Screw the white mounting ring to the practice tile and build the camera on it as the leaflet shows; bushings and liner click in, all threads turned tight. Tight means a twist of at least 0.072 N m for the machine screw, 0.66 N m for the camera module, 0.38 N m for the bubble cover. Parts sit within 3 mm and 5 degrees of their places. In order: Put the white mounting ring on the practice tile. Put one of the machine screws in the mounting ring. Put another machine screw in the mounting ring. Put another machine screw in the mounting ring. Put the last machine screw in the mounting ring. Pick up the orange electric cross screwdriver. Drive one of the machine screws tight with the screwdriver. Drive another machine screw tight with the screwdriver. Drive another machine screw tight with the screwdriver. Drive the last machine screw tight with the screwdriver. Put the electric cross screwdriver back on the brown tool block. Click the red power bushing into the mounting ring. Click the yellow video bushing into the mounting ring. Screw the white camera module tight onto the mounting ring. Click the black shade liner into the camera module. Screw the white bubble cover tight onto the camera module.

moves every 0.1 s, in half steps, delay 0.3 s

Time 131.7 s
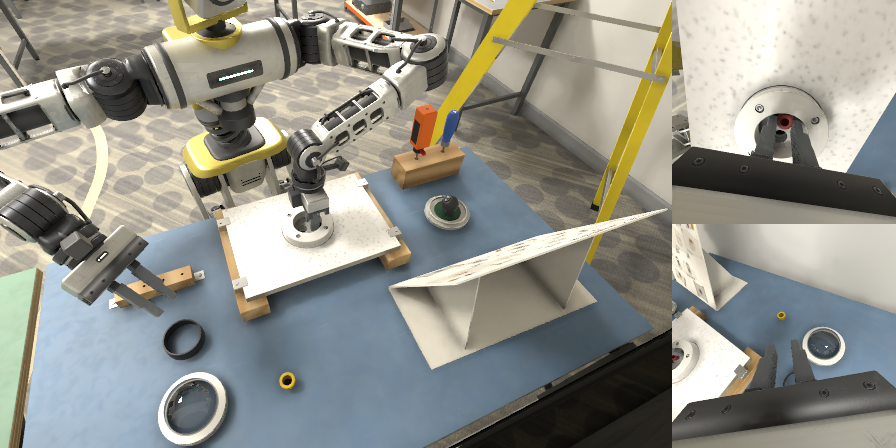C550 R435630313570564469460500408021e334592365 L488663381500600500538500407020e545583418

L500524500
hold
hold
L500508500
L500500500e496490499
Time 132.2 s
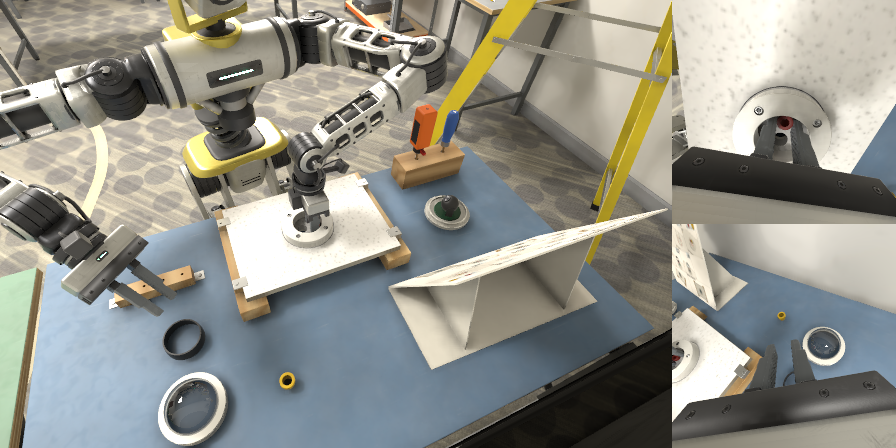C550 R435630313570564469460499408021e334592365 L488664381500600500538500407021e545584418

L500496500e496490499
Le498496499
hold
hold
hold
L500500500
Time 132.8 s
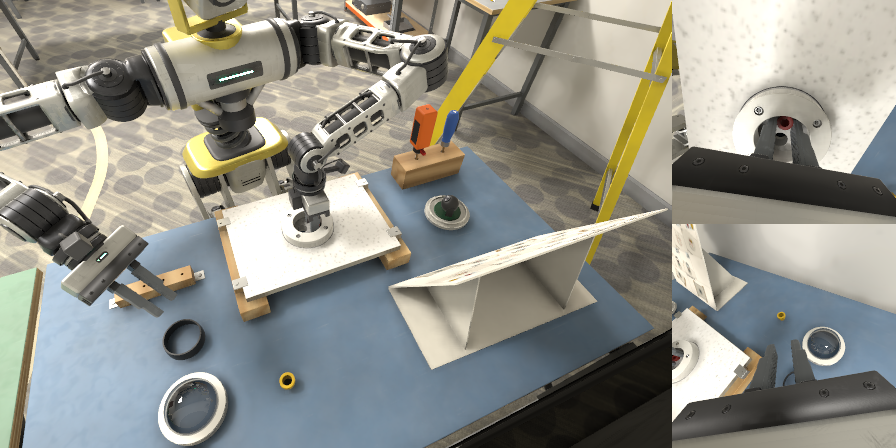C550 R435630313570564469460500408021e334592365 L488664381499600500538501407020e545583418

hold
hold
hold
L500500500500500500510
L500500500500500500504
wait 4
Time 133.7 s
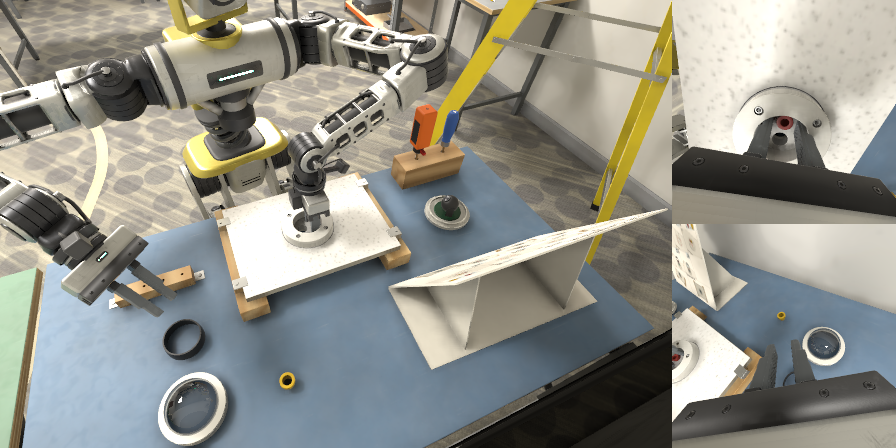C550 R435630313570564469460500408021e334592365 L488664381499600500538500407030e545583418

R510506497503500503503 L500490500
R520512492505500510510 L500476500
R537522486506498517500 L503460499501502498500
R552532481510498525509 L503448499501504496500
R561540478512498530500 L506432500503510492500
R565546475514498533506 L512422502504516489500
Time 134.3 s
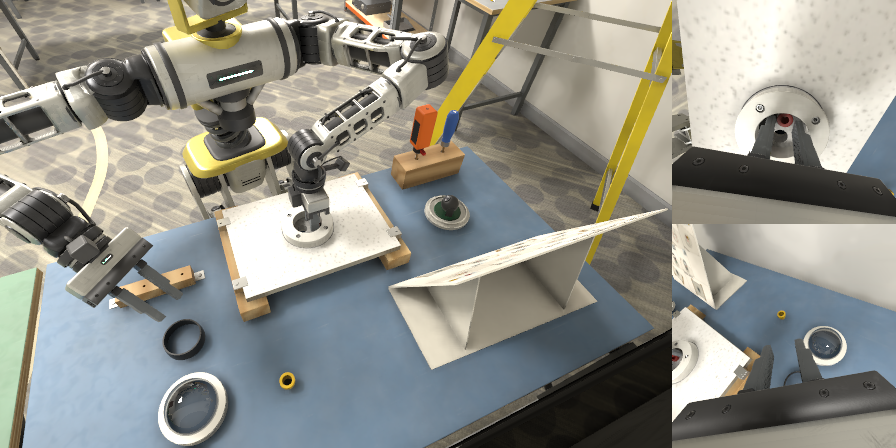C550 R436631312569566470460500408031e336594362 L488662381499600500538500407024e545582418

R567548475513498535500 L519414505506520483500e488440510
R566548477513498535500 L526410505506524479500
R563548478511498534500 L534410506504528478500
R561548478511498534500 L543414505504528478500
R562550476513498535500 L553418507504528476500
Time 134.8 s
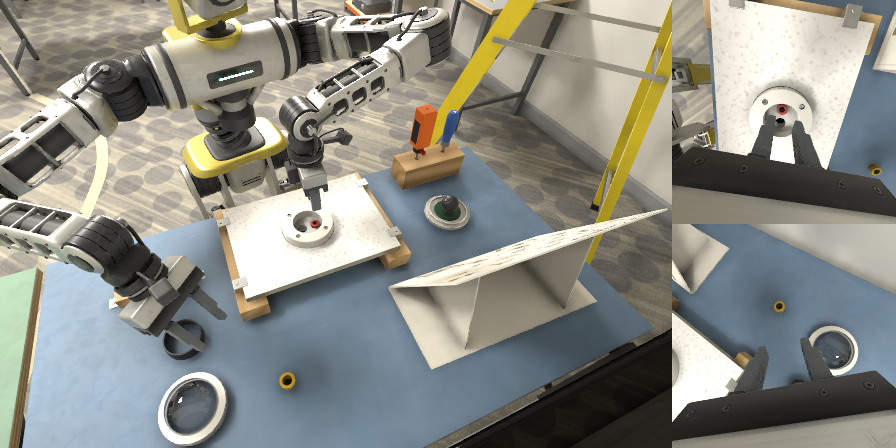C550 R453643306547586481463500407046e361604343 L491642382509600502527500404024e544570420

R562550476514498533503 L557420508503528475500
R556546480511498529500 L561426507500526477500e506462543
R549540482507498526500 L567432508500526477500e510468548
R535530485505498521500 L573438510498528476500e512468560
R522520491503498514500 L578442509496528477500e513468571
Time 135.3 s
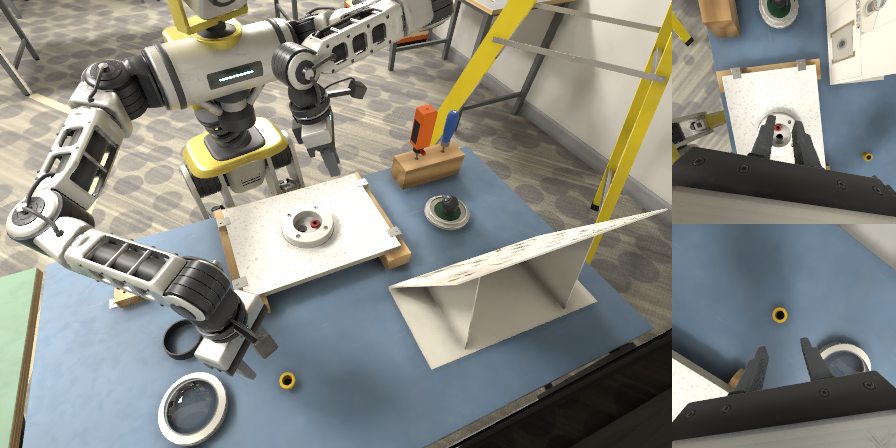C550 R470656299517598495465501407048e397606335 L503618383530595500500500400024e543558428

R510508495 L581444511496528477500e520482573
L584450509494528476500e527502572
L588460509494528476500e532516576
L590466510491528478500e532526580
L592476510489528479500
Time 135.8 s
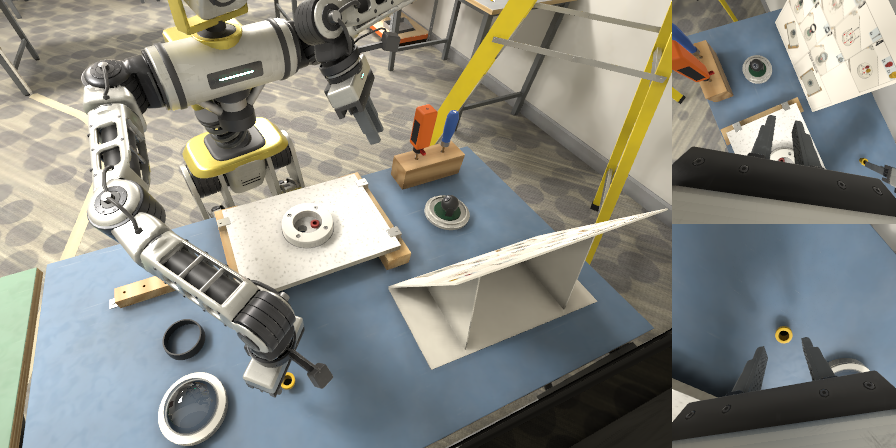C550 R479663297500600500466500406049e421605339 L524601386549586487474500403024e547550445

L591486512489528479500
L584496509490526479500
L574504508492522482500
L556508505492516486500
L535508504495512492500
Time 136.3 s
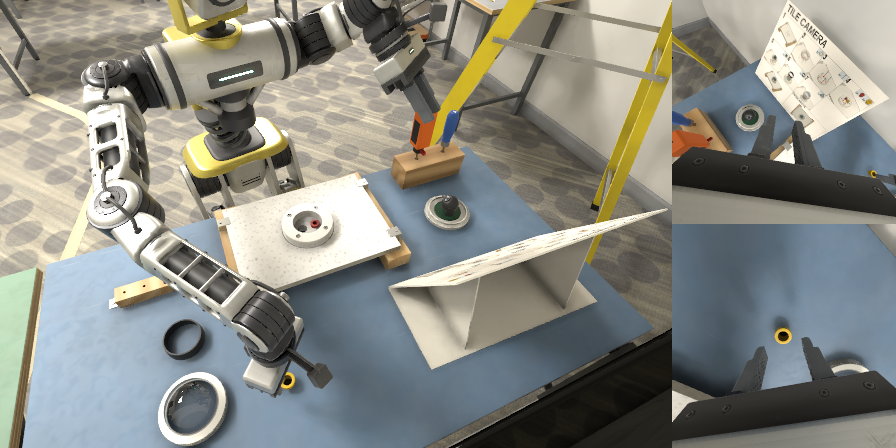C550 R479663296500600500466500406049e421605339 L546593388558575467452499412024e556560468

L515504501
hold
L500500500
hold
hold
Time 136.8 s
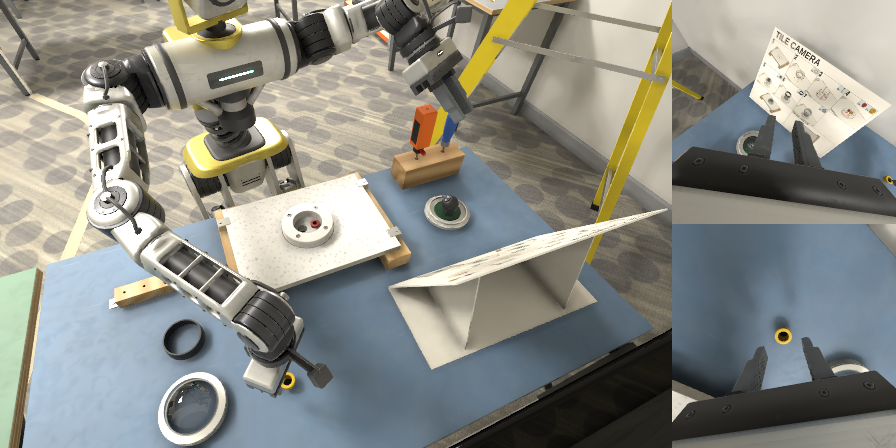C550 R479663296500600500466500406049e421605339 L562595390560564453438501422024e559571480

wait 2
R503508499
R507516498
R509528499
R509536499
R504536499
R503532499
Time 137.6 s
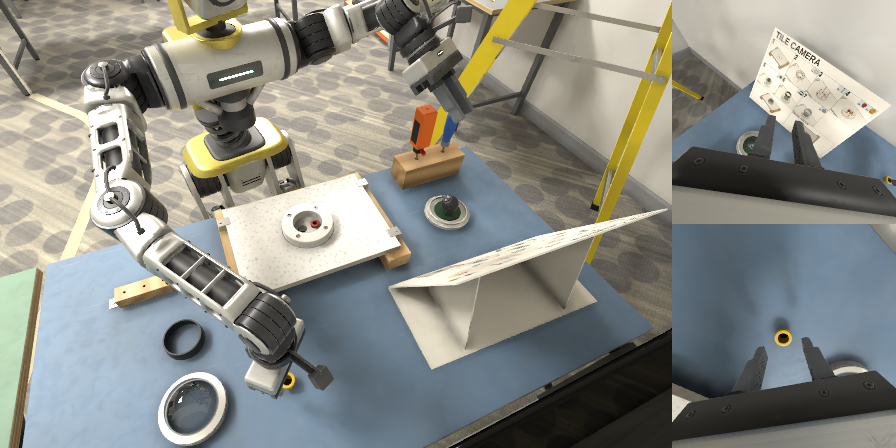C550 R479664296500600500466500406049e422606340 L562595390560564453438501422024e559571480

R500522500
R500510500
hold
hold
R500500500501500503460
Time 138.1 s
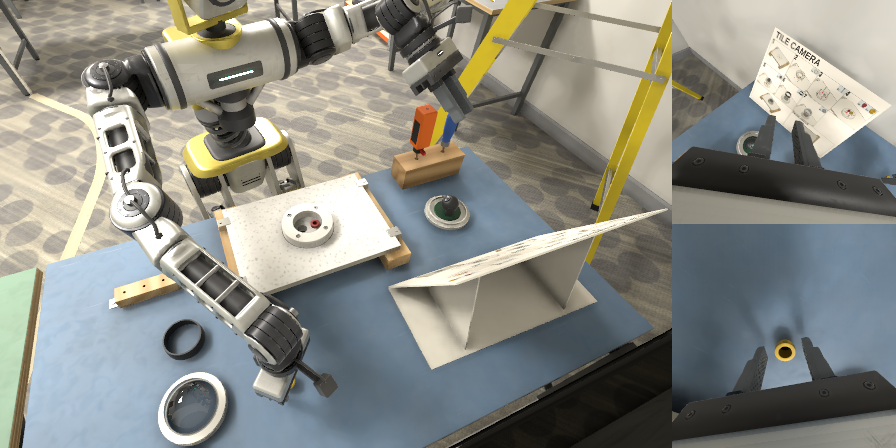C550 R481674296500600500466500406049e426609342 L562595390560564453438501422024e559571480

R500500500501500503460
R500500500500500500469
R500500500
hold
hold
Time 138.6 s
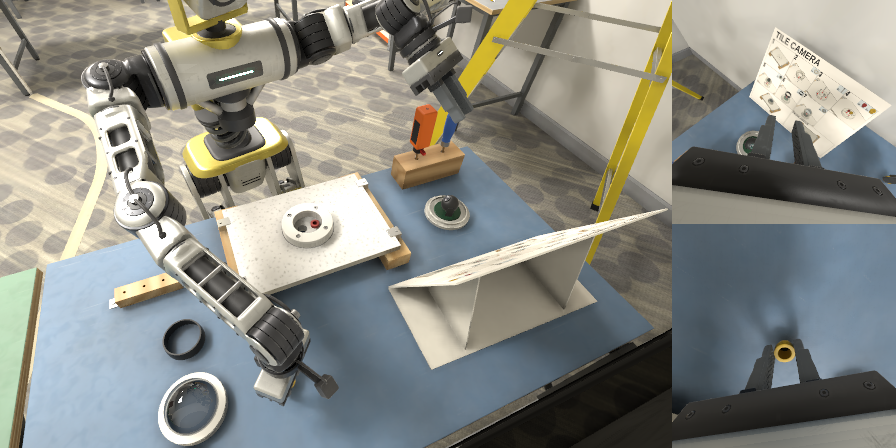C550 R481674296499600500466500406028e427609343 L562595390560564453438501422024e559571480

R499492502
R499482504500498500500
R498464516500494500500
R500448534502488501500
R500436553502482501500 L500500500
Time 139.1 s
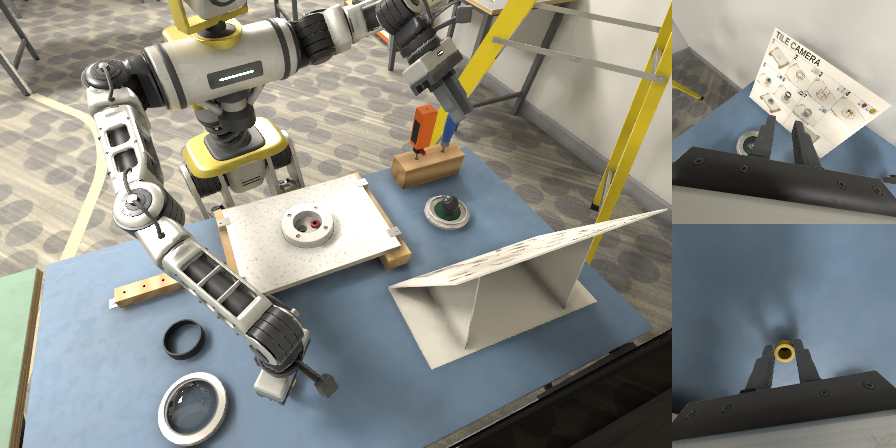C550 R481673296500600500466500406028e426609342 L562595390560564453438501422024e559571480

R500432570500478500500
R501438584500476500500
R501446592502476501500
R500456598502476501500
R503464603502474501500
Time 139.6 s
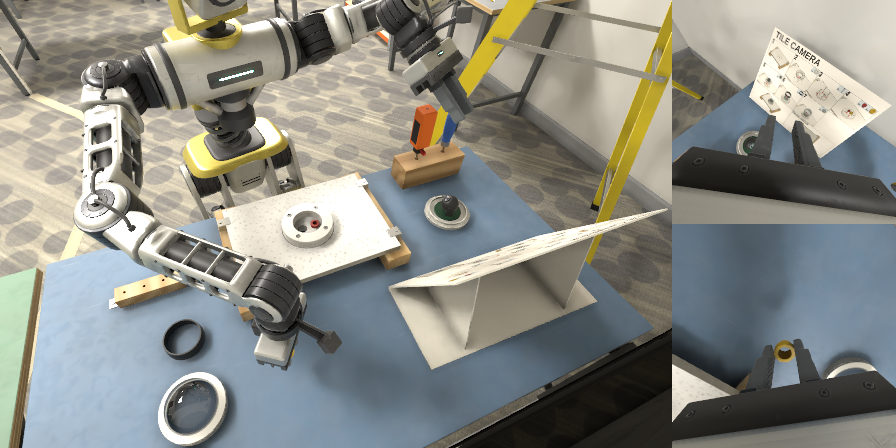C550 R481659307500600499479499402028e415605337 L562595390560564453438501422024e559571480

R503472608502474501500
R501480609502476501500
R501488609502476501500
R503496610502474501500
R504504612502474501500
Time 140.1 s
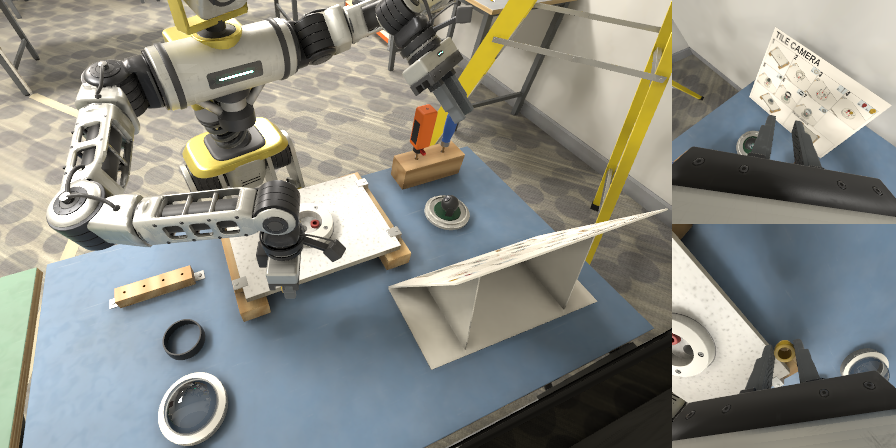C550 R481647334500600499502499400028e410602336 L562595390560564453438501422024e559571480

R501512609502476501500
R500518598502478501500
R503522586502480501500
R503520563502484501500
R501514539500490500500
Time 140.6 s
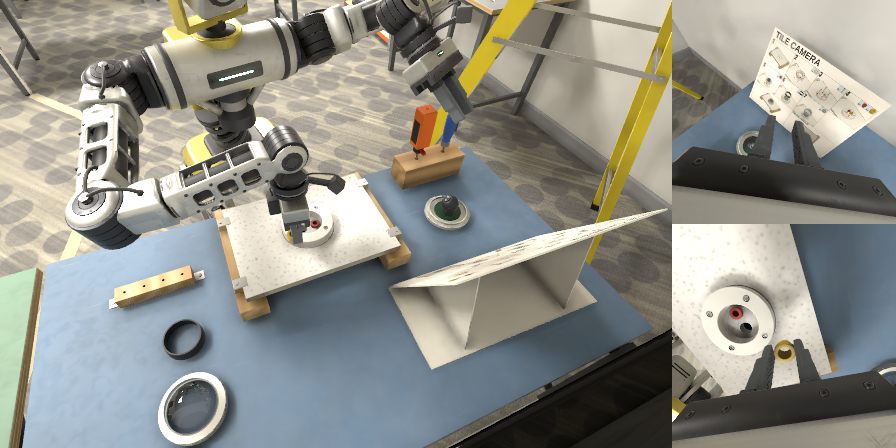C550 R481647364500600499526499403028e415604337 L562595390560564453438501422024e559571480

R500506517
R501502504501498498500
hold
hold
R500500500
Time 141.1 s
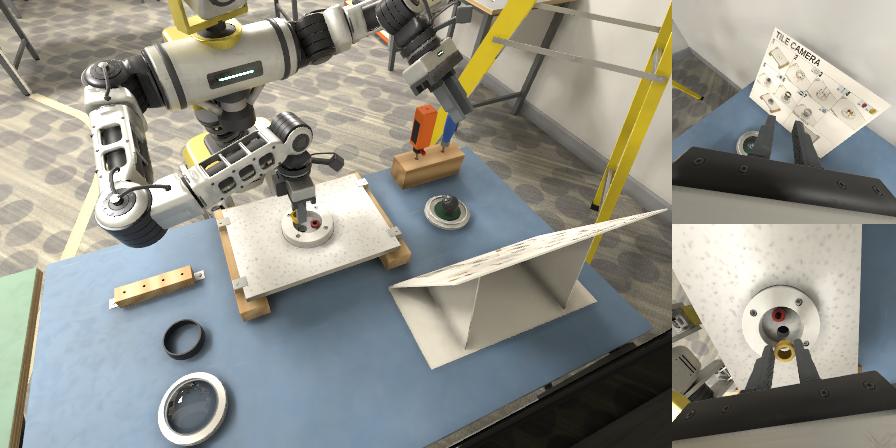C550 R481651379499600500537500407028e422607340 L562595390560564453438501422024e559571480

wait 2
R504506501
R507514505
R509524505
R508530503
R504532501
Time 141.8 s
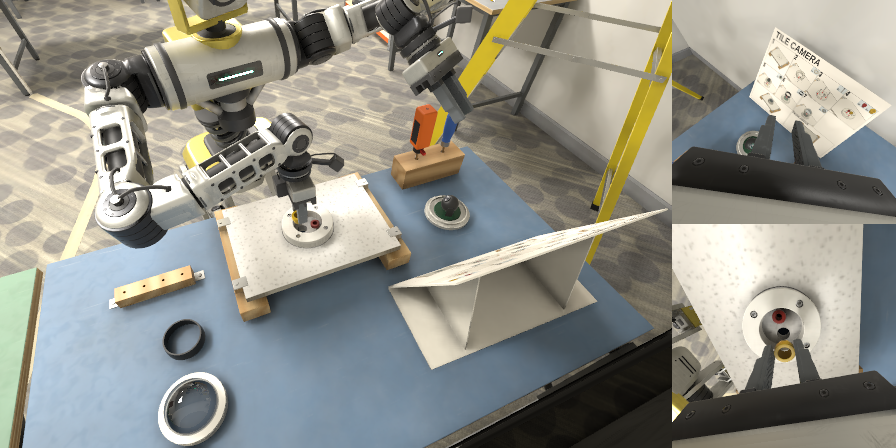C550 R482652379500600500538500407028e422607340 L562595390560564453438501422024e559571480

R502530501500500500500
R500522500
R500512500
R500504500
hold
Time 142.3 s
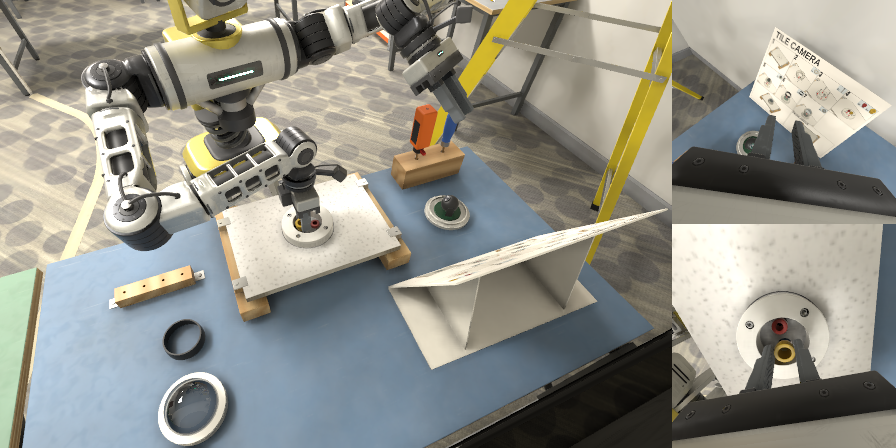C550 R483659380500600500538500407028e423611341 L562595390560564453438501422024e559571480

hold
R500506500
R500512500
R501518498
R500520500
R498522499
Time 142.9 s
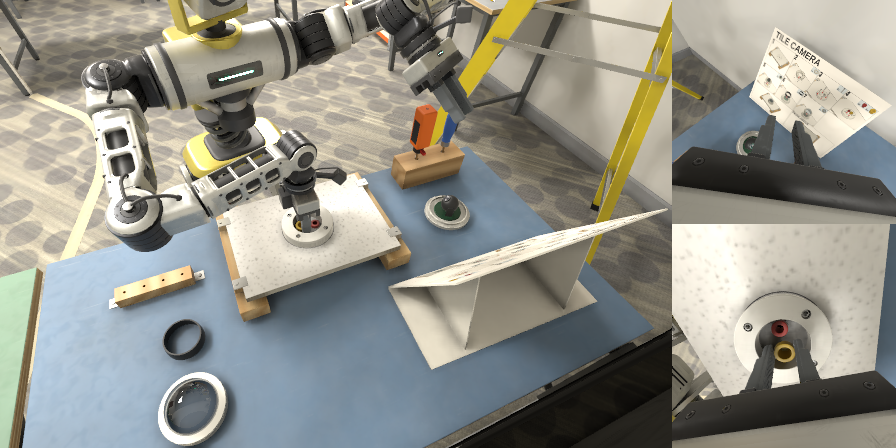C550 R483661380500600500538500407028e422612341 L562595390560564453438501422024e559571480

R498526499
R498526499
hold
hold
R498510499
